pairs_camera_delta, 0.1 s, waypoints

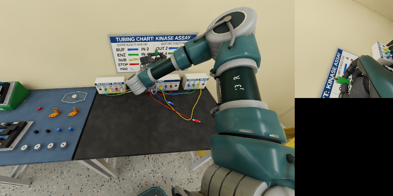R 44 -232 556, -9 -85 51, 98 1 19, 0, tips 15 36 105, 18 57 108, 7 45 63, -10 43 56, -22 42 51. Base. Head -24 46. Camera 597, 0 -69 -72

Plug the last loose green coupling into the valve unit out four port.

position x=-3 y=+0 z=-2 rotation rx=-0.2 ry=+0.1 rz=-0.3 thumb thumb_x=+6 thumb_y=+19 thumb_z=-10 index index_x=+5 index_y=-21 index_z=-15 middle middle_x=+0 middle_y=+0 middle_z=+0 ring ring_x=+0 ring_y=-1 ring_z=+0 little little_x=+0 little_y=+0 little_z=+0 | base forward=+0 left=+0 turn_left=+0.0 | head pan=-0.9 tilt=+0.0
